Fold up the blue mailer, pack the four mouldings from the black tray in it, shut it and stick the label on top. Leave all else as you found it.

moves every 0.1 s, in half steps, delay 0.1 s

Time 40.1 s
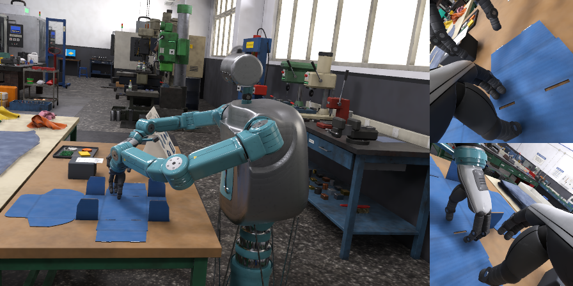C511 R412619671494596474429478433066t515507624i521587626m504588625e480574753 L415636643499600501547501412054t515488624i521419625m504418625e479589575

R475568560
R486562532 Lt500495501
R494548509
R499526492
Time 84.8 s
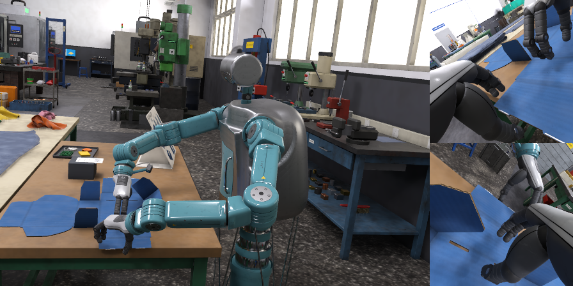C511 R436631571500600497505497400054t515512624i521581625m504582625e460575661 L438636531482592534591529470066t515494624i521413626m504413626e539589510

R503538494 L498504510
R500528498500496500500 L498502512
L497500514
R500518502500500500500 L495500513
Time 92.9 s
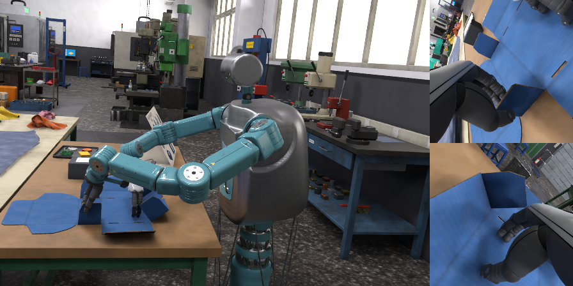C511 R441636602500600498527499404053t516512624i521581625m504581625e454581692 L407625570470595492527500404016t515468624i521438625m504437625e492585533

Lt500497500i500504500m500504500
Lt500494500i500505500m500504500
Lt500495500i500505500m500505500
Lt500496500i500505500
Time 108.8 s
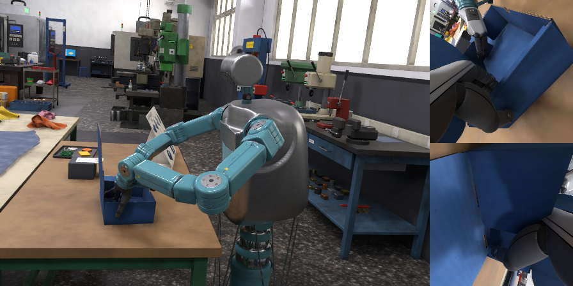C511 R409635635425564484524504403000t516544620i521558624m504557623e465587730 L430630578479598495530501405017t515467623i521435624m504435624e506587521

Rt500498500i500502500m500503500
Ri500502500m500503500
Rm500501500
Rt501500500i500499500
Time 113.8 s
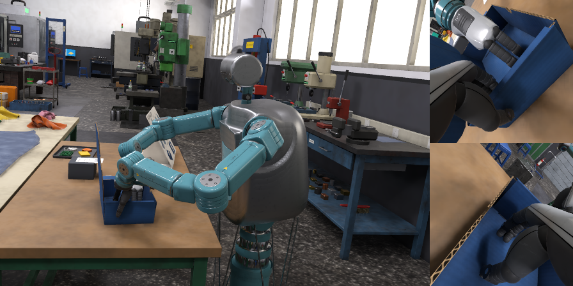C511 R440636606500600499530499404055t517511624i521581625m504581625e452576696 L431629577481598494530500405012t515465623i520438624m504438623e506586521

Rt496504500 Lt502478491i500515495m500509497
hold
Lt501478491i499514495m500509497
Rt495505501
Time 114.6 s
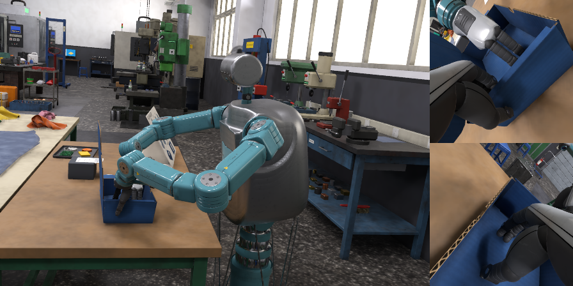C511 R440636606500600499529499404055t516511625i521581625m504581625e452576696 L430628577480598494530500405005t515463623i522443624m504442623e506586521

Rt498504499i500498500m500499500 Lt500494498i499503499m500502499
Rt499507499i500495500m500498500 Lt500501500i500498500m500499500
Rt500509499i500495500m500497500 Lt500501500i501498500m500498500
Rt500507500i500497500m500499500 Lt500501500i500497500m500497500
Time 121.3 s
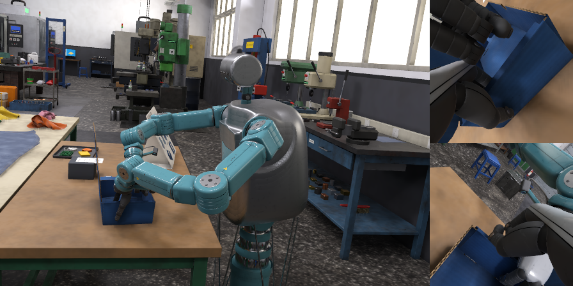C511 R446619585504599490530489405000t535565602i521542564m506540564e451569681 L430632577480598494530500405004t515464624i521445626m504445625e506587521

R500532500 Li499509496
R497532504 Lt503485495i499509497
R497528508 L500502500
R498532510 L500508500m500504499
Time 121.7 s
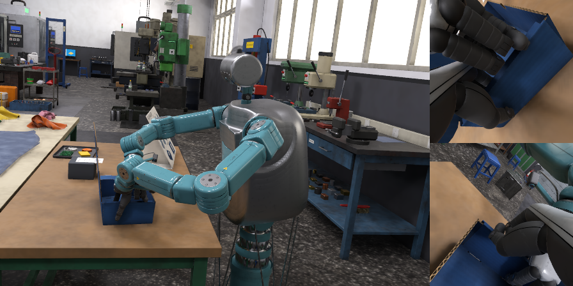C511 R447623584504599489530488405000t535567599i521542563m506540564e452573680 L430632577480598494530500405005t515464624i522445625m504444625e506587521

R498530510 L498512500
R499528508t500495506 L500516500
R497526508504500503500 L500520500
R496526509t500493508 L500524500
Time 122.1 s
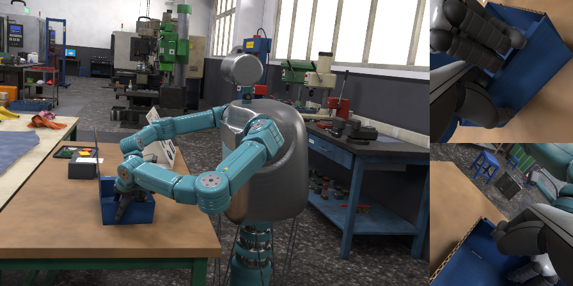C511 R446625586505599488529487405000t535571595i521542563m506540564e453574682 L430633577479598494530501405005t515464624i522445626m504445625e506587521

Rt499492509 L500524498
Rt498491510
Rt498491511 L500522498t502487496i499510496m501505498
Rt498490512
Rt497489512
R497524508t497487513i499500500
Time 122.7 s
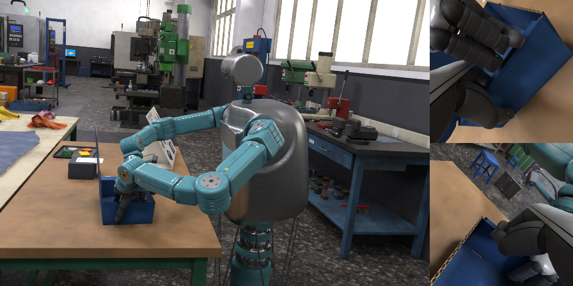C511 R446625586504599488529487405000t535571596i521542563m506540564e453575682 L430633577479598494531501405004t515465624i522446625m505445625e506587521

R497524508t497486514
Rt497484515 Lm500504498
Rt497483515
R497516506t497482516 Lt502481493i498512495m500505497
R498502500t497481517i500501500 Lt503480492
R499486492t497480516e498478489 L500518498i499513494m500506497
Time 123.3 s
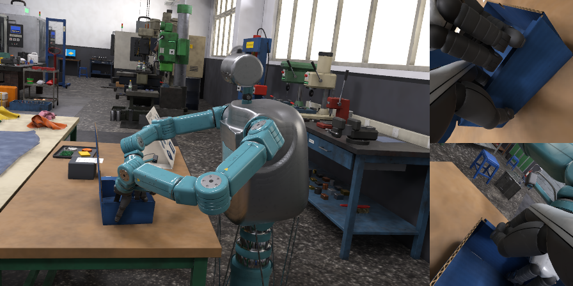C511 R447624586504599488529488405000t534568599i520543563m506540564e452574682 L430633577479598494531501405004t514465624i521446625m504445625e506587521

R501470482t497482514 L498514498t503480493
R497454495t498487510i500499500 L500510498
R494442523t501500500 L500506498
R484446556t503511491 L500504498
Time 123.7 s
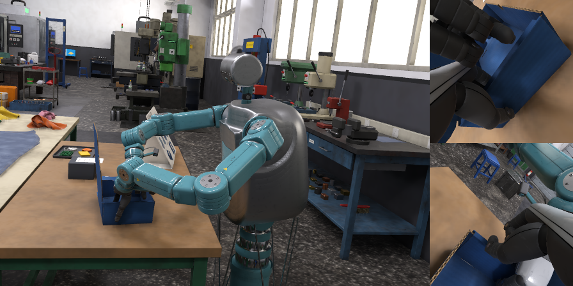C511 R447616584503599490529489405000t531550614i520543563m506540564e452569680 L430633577480598494531501405004t515465624i523446625m504445624e506587521

R479464583t503514489i501499500
R480480574e493488570
R491492537t501506495
R499500508
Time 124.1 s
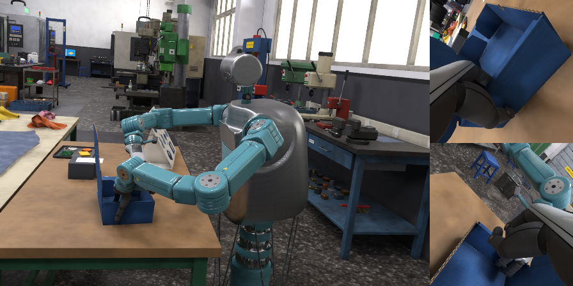C511 R443609599503599489529489405000t534563604i521542563m506540564e450565694 L430633577480598494531500405004t515465624i523446625m504445625e506587521

hold
hold
Rt500499501i500498504
Rt499488510i499494524m500498511
Rt494464522i500512552m499510540
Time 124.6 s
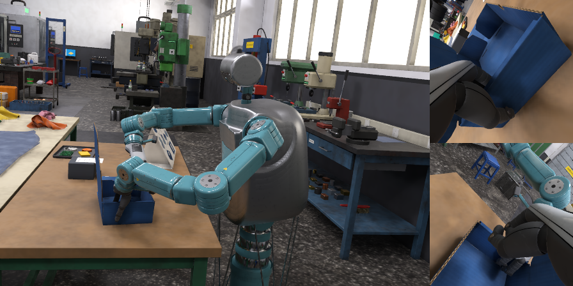C511 R443609599503599490529489405000t535564603i521541564m506540564e450565695 L430633577480598494531501405004t515464624i523446625m504445625e506587521

Rt487439521i502550557m499541557
Rt486445512i503564538m498565546
Rt487457499i500552508m499556521
Rt491478496
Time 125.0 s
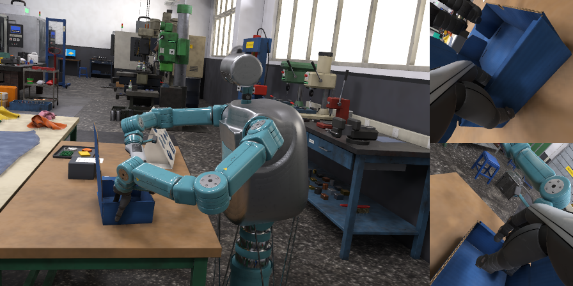C511 R443609599503599490530489405030t527519627i522568625m504561616e450565695 L430633577480598494531501405004t515464624i523446625m504445625e506587521

Ri499509497m500511499
hold
R488498520500506500500t499507501i500498500m500495500
R467494557496518499500t499514501i500491500m500489500
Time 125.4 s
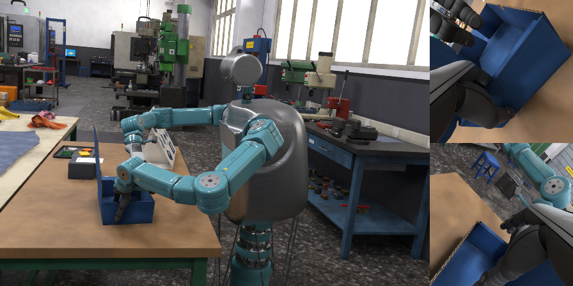C511 R443609599503599490529489405096t516489623i521602625m504606626e450565695 L430633577480598494531501405004t515464624i523446625m504445625e506587521

R453490587494526499500t499515501i500491500m500489500
R450490596494528499500t499511500i500494499m500489500e514494598
R450490594494526499500t500511500i500493499m500489500e520492591
R450490593494526499500t500505500i500491500m500488500
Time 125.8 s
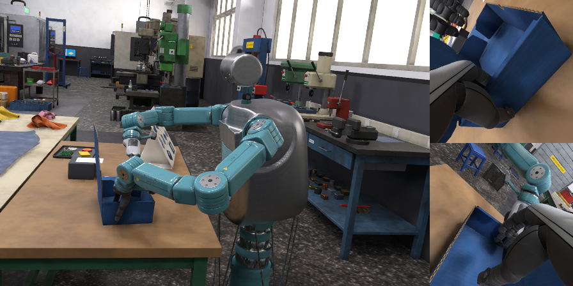C511 R435607614501599486514486402073t515504625i521592626m504593626e451564712 L430633577480598494531501405004t515464624i523446625m504445625e506587521

R450490593496528499500t500504500i500491500m500495500
R450490593496528497500t500503500i500496500m500496500
R453494589494528497500t500501500i500501500m500499500
R456498583495528495500t501507499i500497499m500496499e534496559
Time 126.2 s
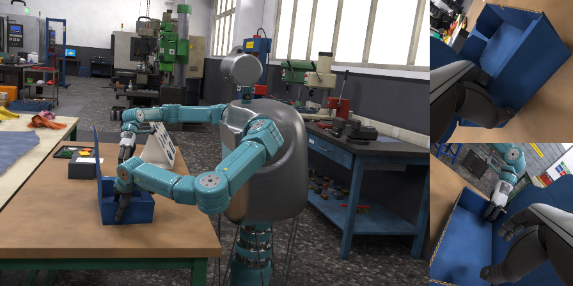C511 R425605632499598482496482402058t515510625i521583626m504584626e458564729 L430633577480598494531501405004t515464624i523446625m504445625e506587521

R461502578496528491500t500500499i500499500m500499500e531492551
R464506575494530489500t500508499i500494499m500496499
R468512571494532487500t500498500i500501500m500501500
R471516568493532484500i500501500m500501500 Lt501481493i497514494
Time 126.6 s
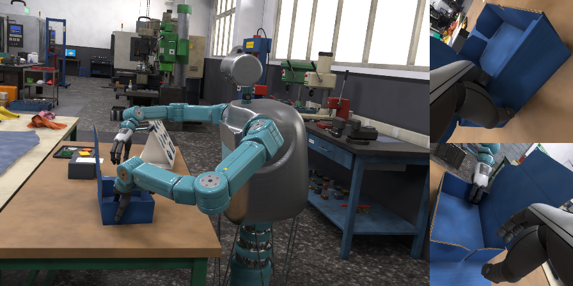C511 R416605651500597477472478407051t515514624i521580625m504581625e465563741 L430633577480598494531501405004t515464624i523446625m504445625e506587521

R472518562493532482500
R475520560493532480500
R475520560493532482500
R475526560493532482500
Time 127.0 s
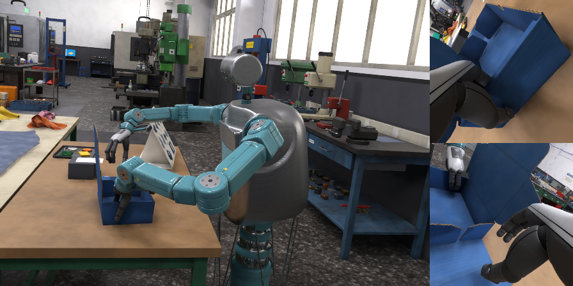C511 R410608665506596472448479417053t515513624i521581625m504581625e470565747 L430633577480598494530501405004t515464624i521446625m504445625e506587521

R475534558493532482500
R477544557491530482500
R482552554491528484500
R485562546490524486500e511514506
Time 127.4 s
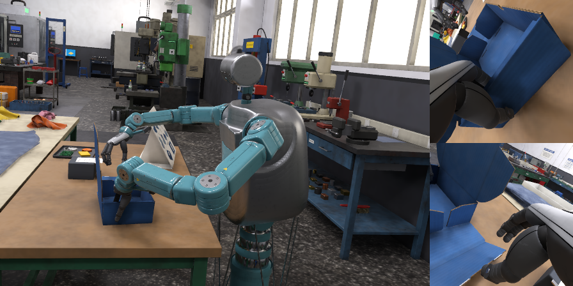C511 R405615677512592464428483433053t515513624i521581625m504581625e475567751 L430633577480598494530501405004t515464624i521446625m504445625e506587521

R491568529492520486500
R499570506494518489500
R503554492495512493500
R503526494
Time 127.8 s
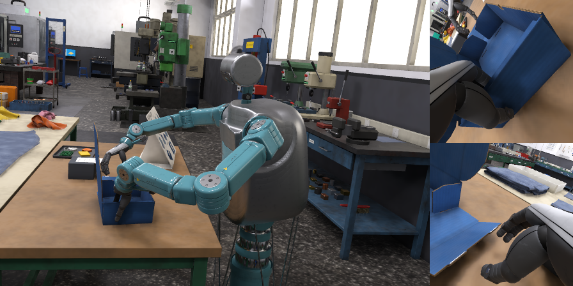C511 R404629683515589456417487446053t515513624i521581625m504581625e476571751 L430633577480598494530500405004t515464624i521446625m504445625e506587521

hold
hold
hold
R507502473
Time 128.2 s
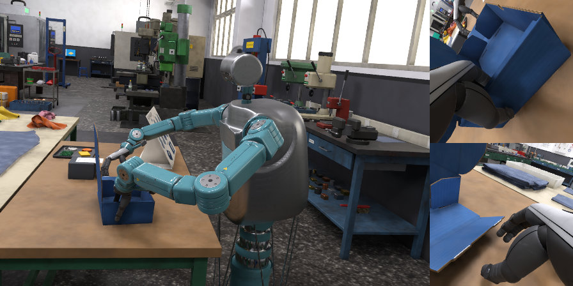C511 R404632682514588455415487448053t515513624i521581625m504581625e476573751 L430633577480598494530500405004t515464624i521446625m504445625e506587521

R515504450
R515492452 Lt501481492
R510480467
R509474473
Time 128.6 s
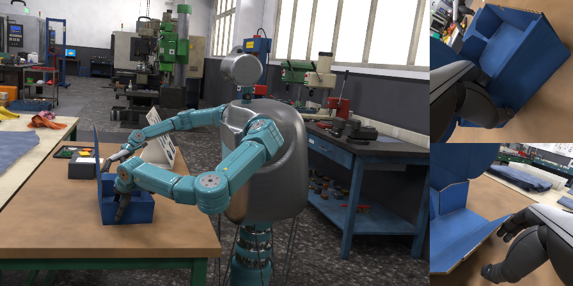C511 R407631674514588455415487448053t515513624i521581625m504581625e475572750 L430633577480598494530500405004t514464624i521446625m504445625e506587521

R509470471502498500500
R508460469511490508500
R506450467519482516500 L500504498
R509450463521478520500i501501500e480464488
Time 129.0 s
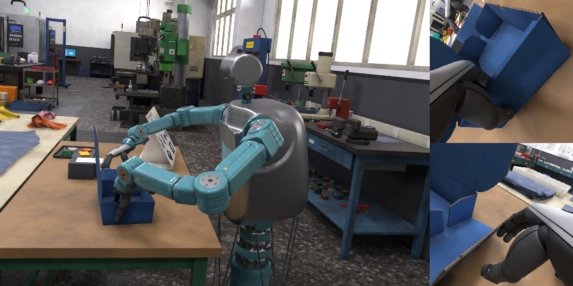C511 R408624669513591460418487444053t515513624i521581625m504581625e474568750 L430633577480598494530500405004t514464623i521446625m504445625e506587521

R509456461520476524500
R510462457518474524500
R511466453518472524500
R511470451516470521500
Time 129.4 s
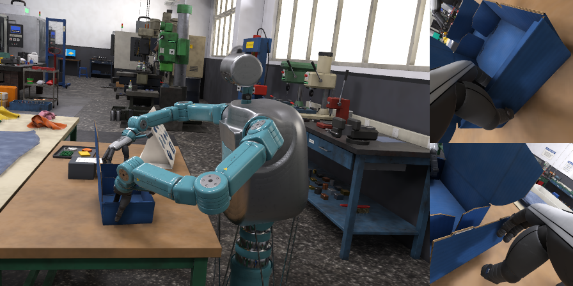C511 R410615661502597475432483428053t515513624i521581625m504581625e470562747 L430633577480598494530500405004t514465624i520446625m504446624e506587521

R511476449515470519500
R511486451509468518500
R508494457503468519500
R505504464494468519500
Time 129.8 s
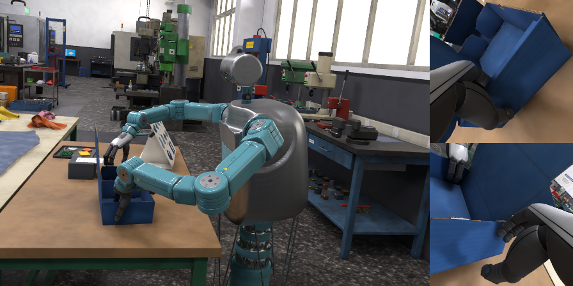C511 R412610651492598483453481414053t515513624i521581625m504581625e465560741 L430633577480598494530500405004t514465623i520446625m504445624e506587521

R504510468488468520500
R501512472486468520500i501502500
R501514472485468517500
R498514475487468516500
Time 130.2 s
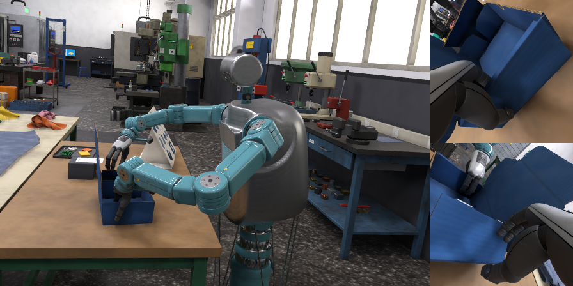C511 R412612644483595472478469407054t515513624i522581625m504581625e463565739 L430633577480598494530500405004t514465623i520446625m504445624e506587521

R496516477487466516500
R496516479487464516500
R496516479489464516500i499500501
R496516479489464516500
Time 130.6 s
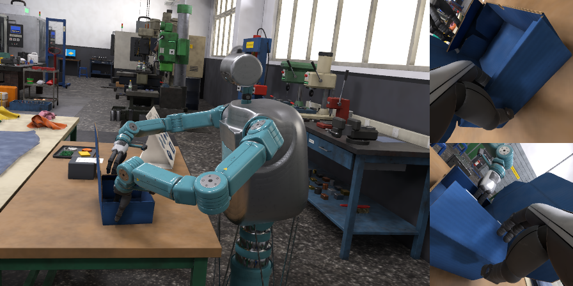C511 R412614638482589458505459409055t515513624i522583625m504581625e463575734 L430633577480598494530500405004t514465623i520446625m504445624e506587521

R496516479491466515500
R504518478501466514500i500498500e481508458 Lt500481493
R512520478512468512500t500502500i500499499m500498500
R509524485521480508500i500497499
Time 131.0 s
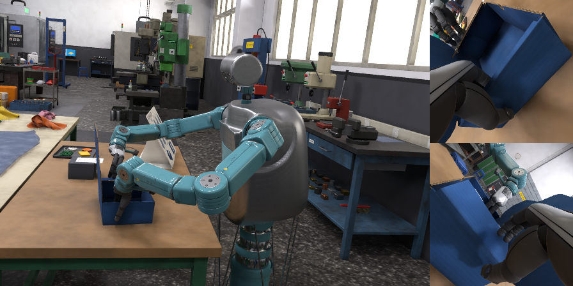C511 R412617634484586451533458415054t515513624i521583626m504581625e461582726 L430633577480598494530500405004t514465623i520446625m504445624e506587521

R502530490528494503500t500505500i501496500m500495500
R495532495530502502500i501495500
R492532497531506500500t500504500i501500500m500495500
R492536497528508501500t500504500m500496500
